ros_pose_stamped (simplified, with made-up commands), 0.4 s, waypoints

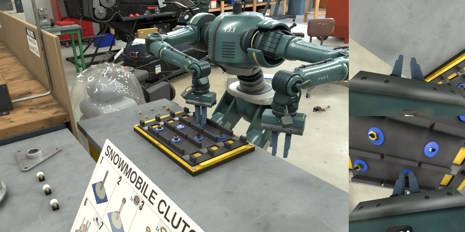R 331 139 53, 0 0 -100, 43 -90 0, 12. L 345 539 103, 1 0 -100, 51 -86 0, 21. Base. Camera 1019 1070 585, -48 -78 -40, -84 54 -5
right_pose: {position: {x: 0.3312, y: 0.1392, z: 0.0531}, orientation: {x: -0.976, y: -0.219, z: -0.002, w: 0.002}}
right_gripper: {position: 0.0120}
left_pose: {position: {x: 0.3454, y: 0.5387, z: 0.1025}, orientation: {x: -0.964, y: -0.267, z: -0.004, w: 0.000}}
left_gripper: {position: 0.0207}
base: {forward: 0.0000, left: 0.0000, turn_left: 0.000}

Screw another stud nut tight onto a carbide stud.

right_pose: {position: {x: 0.3313, y: 0.1391, z: 0.0521}, orientation: {x: -0.972, y: 0.237, z: -0.001, w: 0.003}}
right_gripper: {position: 0.0000}
left_pose: {position: {x: 0.3455, y: 0.5387, z: 0.1024}, orientation: {x: -0.964, y: -0.267, z: -0.005, w: 0.000}}
base: {forward: 0.0001, left: 0.0001, turn_left: 0.000}
